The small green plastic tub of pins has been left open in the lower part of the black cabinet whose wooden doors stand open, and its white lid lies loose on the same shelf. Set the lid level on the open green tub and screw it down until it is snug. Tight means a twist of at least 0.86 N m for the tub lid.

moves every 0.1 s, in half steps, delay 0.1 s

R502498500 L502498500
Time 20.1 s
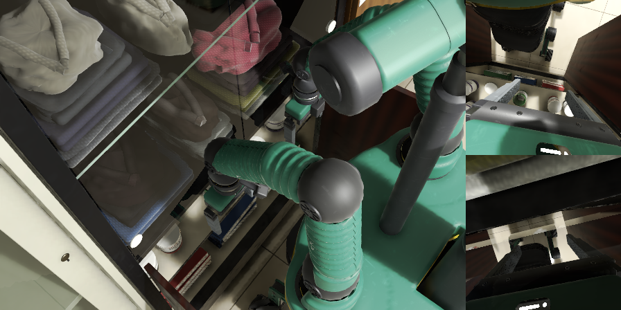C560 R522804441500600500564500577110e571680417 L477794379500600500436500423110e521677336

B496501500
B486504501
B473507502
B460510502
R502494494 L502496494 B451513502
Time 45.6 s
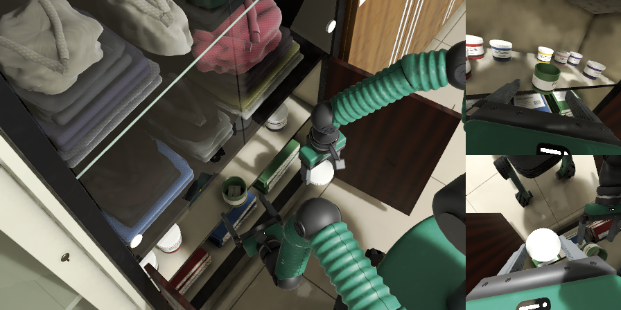C560 R531821418499600501420500440077e595706412 L479855411456531584589500546110e523757357

R500490500
hold
hold
hold
L497498508500500500496
L491500517500500500492
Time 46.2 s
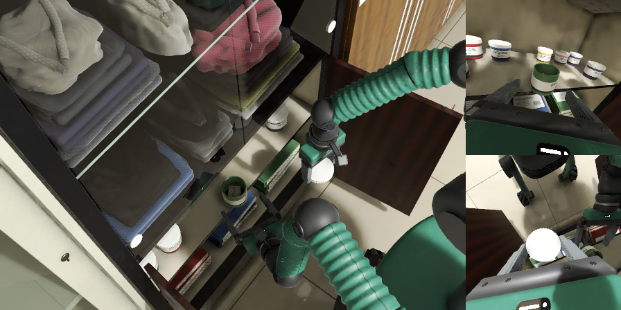C560 R531820418500600500422500438077e595706413 L478855411456531584589500546110e522757357

L484502529
L479504538500500500496
L477506542
L479506540500498500495
L482502531
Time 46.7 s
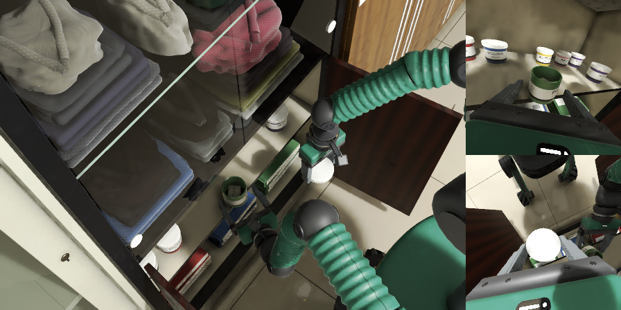C560 R531820418500600500422500438077e595706413 L474857420456531584589500546092e523761357

L488500523
hold
hold
hold
L500496500500500500460
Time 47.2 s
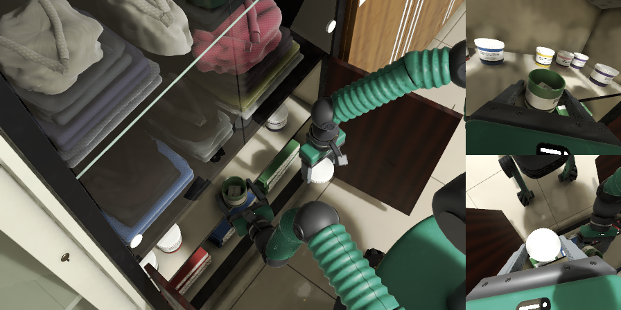C560 R531820418500600500422500438077e595706413 L471858425455531584588500547093e523762357

L500496500500500500460
L500496500500500500460
L500496498500500500460
L500496498500500500490
L500496498500500500490
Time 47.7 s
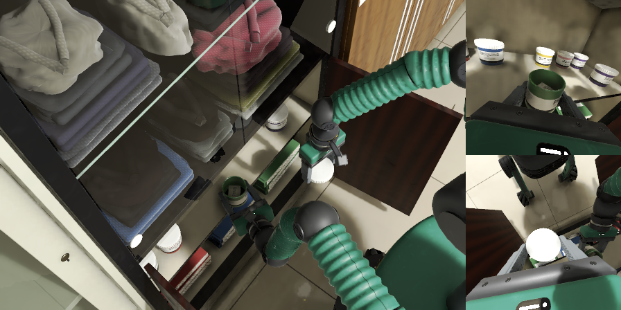C560 R531820418500600500422500438077e595706413 L471858425455531584588500547069e523762357

L500496498500500500490
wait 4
L502488498
L504476498
L504464498e498466496
L506458496500502500500e496462494
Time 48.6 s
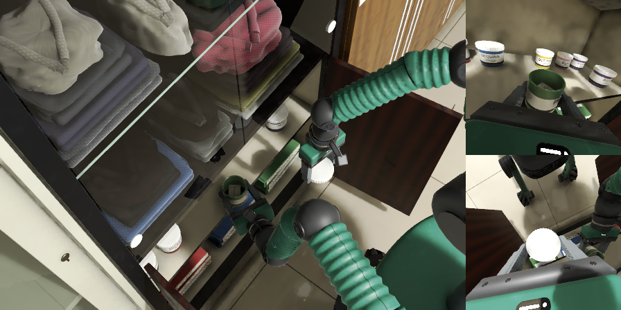C560 R531820418500600500422500438077e595706413 L472855424455531584588500547069e523760358

L515458489500508500500
L529458482502516500500e506464498
L546460473502526500500e506468498
R500496498 L560460464502534500500e497470492
R495496492 L569462459502540500500
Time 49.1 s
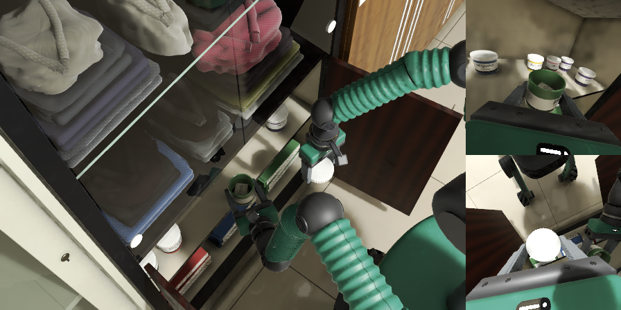C560 R531820418500600500422500438077e595706413 L481844419470531590595500532069e523747356

R489496485 L573464459502544500500
R480494475 L571470461500542500500e506486500
R474494468 L568476463500538500500e504494500
R467494462 L570478465502538500500e494494494
R465496460 L572480467502538500500e489494493
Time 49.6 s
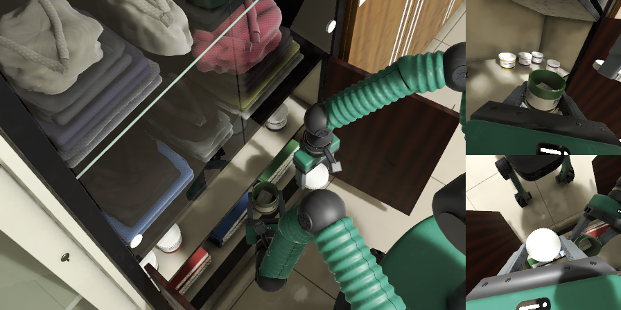C560 R526819412500600500422500438077e591707411 L499837409502531595600501497069e524743355

R465496458 L570482469502536498500
R465496460500500500500 L566484473500532498500
R463496458 L553488478500526500500
R463498456 L537490485500518500500e494496494
R467498462 L517494491
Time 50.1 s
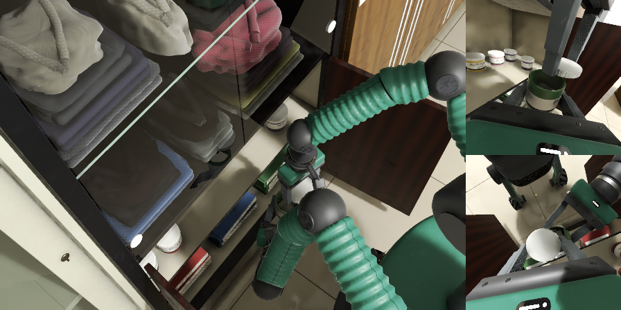C560 R516819402500600500422500438077e582710408 L513834403525531592596500473069e524741354

R476498474 L506496496
R489496487
R498496494
hold
hold
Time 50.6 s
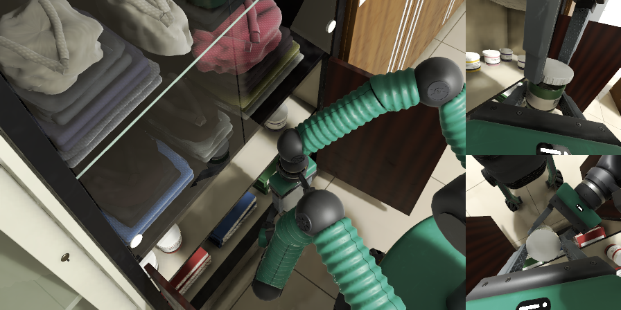C560 R513819398500600500422500438077e579711406 L514834402527531591596500472069e523740354

hold
hold
hold
L502498502
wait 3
R500500500
R500504500
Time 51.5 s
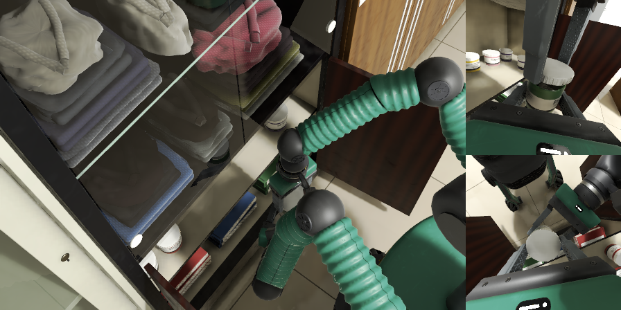C560 R513819398500600500422500438077e580711407 L514834402527531591596500472069e523741354

R502506500
R502508500
R502508500
R500510500
R500510500
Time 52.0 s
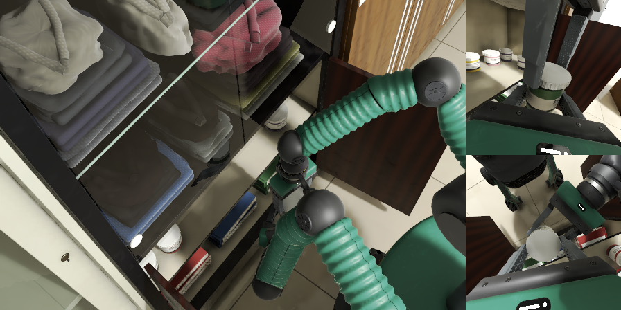C560 R513822398500600500422500438077e578712407 L514834402527531591596500472069e523741354

R500508500
R502506498
R502506498
R500496500
L500496500
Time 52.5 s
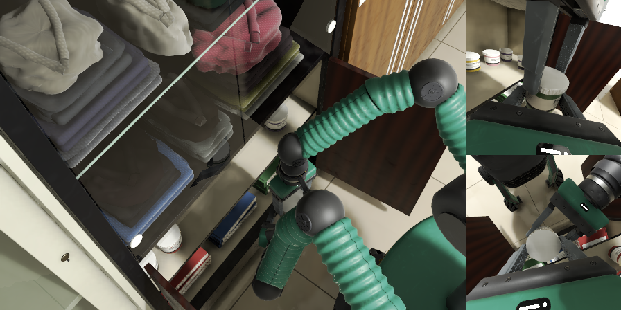C560 R513824398500600500422500438077e578713407 L514834403527531591596500472069e523741354

hold
hold
hold
hold
hold
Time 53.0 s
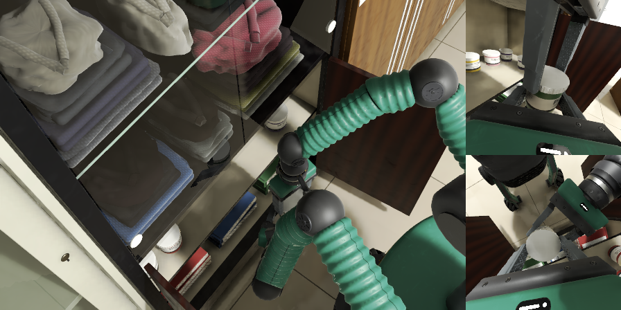C560 R513824398500600500422500438077e578713407 L514834403527531591596500472069e523741354

R502500498
R502502498
R502502500
R500502500
hold
hold
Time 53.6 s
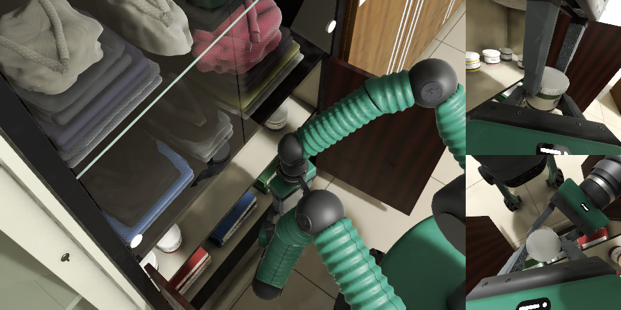C560 R513824398500600500422500438077e578713408 L514834403527531591596500472069e523741354

hold
R502500500502528500500
R502500500502558500500
R502500498502586500500
R502500498500604500500
R502500500500612500500
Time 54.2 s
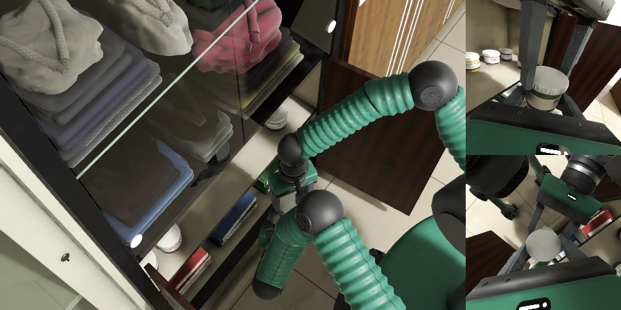C560 R513824398500600500402500479077e576710403 L514834403527531591596500472069e523741354

R502500500502614500500
R502500500502614500500
R502502498502616500500
R502502500500616500500
R502502500500614500500
